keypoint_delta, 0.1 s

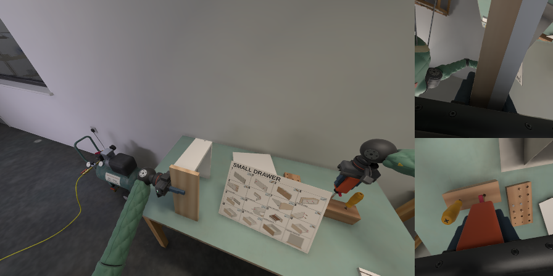R 611 572 382, 0 100 0, -93 0 35, 42. L -107 598 381, 94 0 -34, 34 12 93, 33. Base. Camera 802, 0 62 78, 100 0 0

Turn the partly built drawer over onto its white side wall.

R500513500491500504509500497 L500499500489498470512506531 B500500500
